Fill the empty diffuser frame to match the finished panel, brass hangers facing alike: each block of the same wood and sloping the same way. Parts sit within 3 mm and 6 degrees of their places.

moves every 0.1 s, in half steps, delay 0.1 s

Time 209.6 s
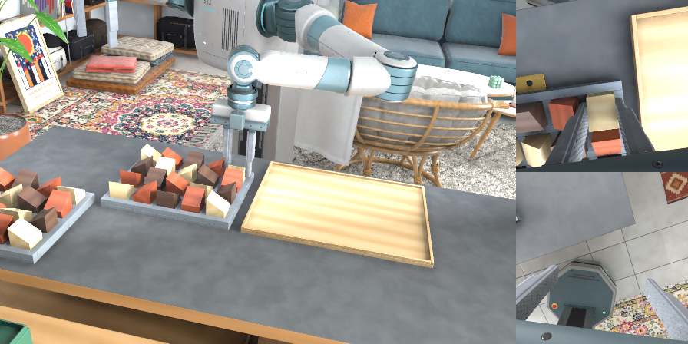C528 R400593599500600500423500564128e350544665 L499647524500600500597500478039e584584535

L499500503500500500504
hold
hold
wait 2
L501480502
L501458502
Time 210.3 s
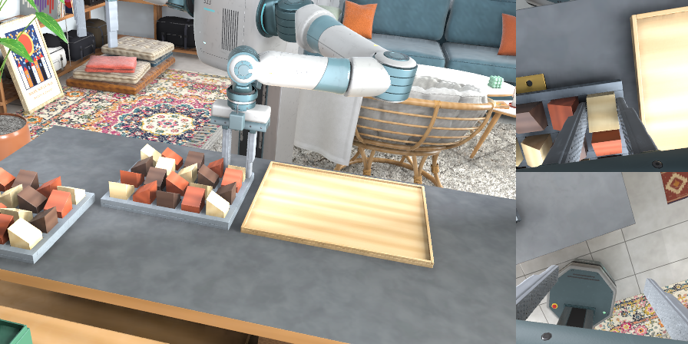C528 R400593599500600500423500564128e350544665 L499648525500600500597500478043e584584535

L499418503e494470494
L497386502
L489362493
L475354482500500500540
L454362463500500500540
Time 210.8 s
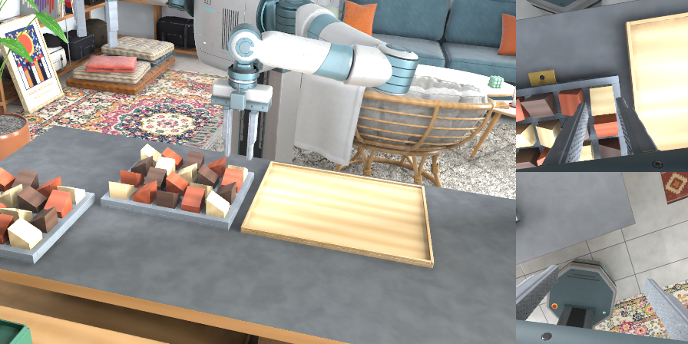C528 R400593599500600500423500564128e350544665 L499630524500600500597500478044e581577534

Re501504497 L434378447502500499540e407448463
L412402430502500499540e394432465
L400420418499500498530e384424468
L391432412e379416476
L391438407e372430480
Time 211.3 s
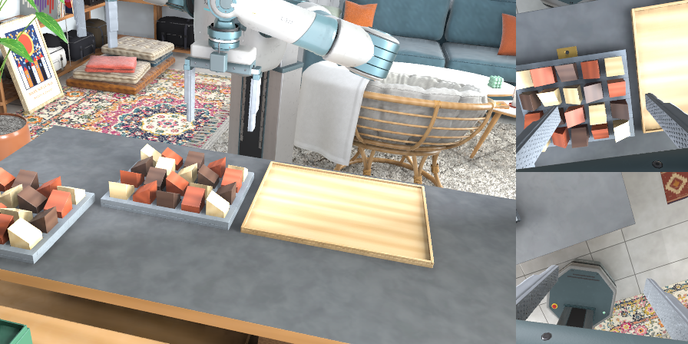C528 R400593599500600500423500564128e350544665 L484609511500600501597500477128e562565527

L397446413e377438487
L409452422e388444494
L430464440e413452500
L450474458
L472484477
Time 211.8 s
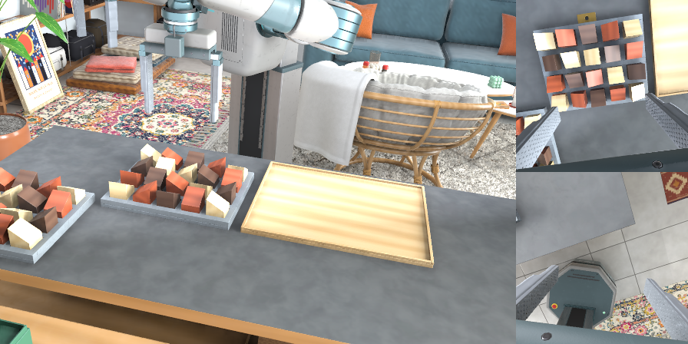C528 R400593599500600500423500564128e350544665 L468600497501600501597500477128e544555526

hold
hold
hold
hold
hold
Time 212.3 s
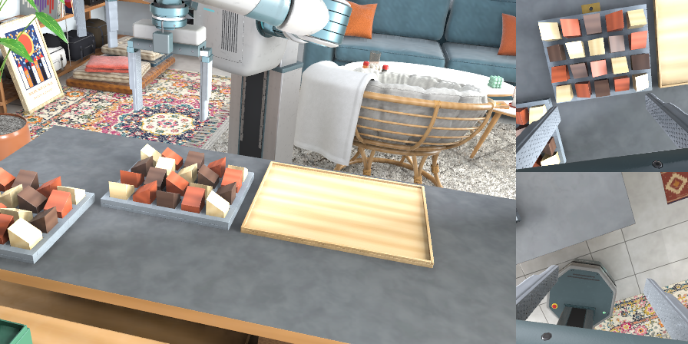C528 R400593599500600500423500564128e350544665 L464599494500600500597500478128e540553526

hold
hold
hold
hold
hold
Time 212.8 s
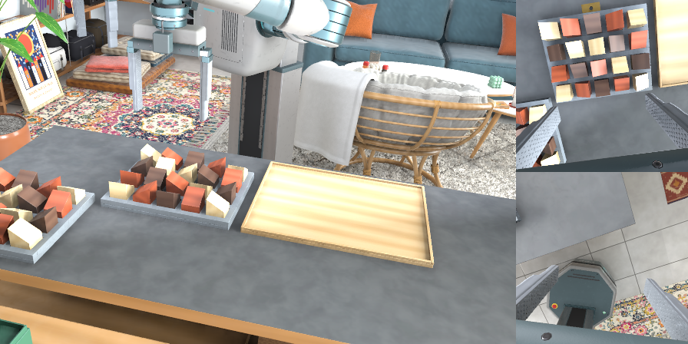C528 R400593599500600500423500564128e350544665 L464599494500600500597500478128e540553526

done
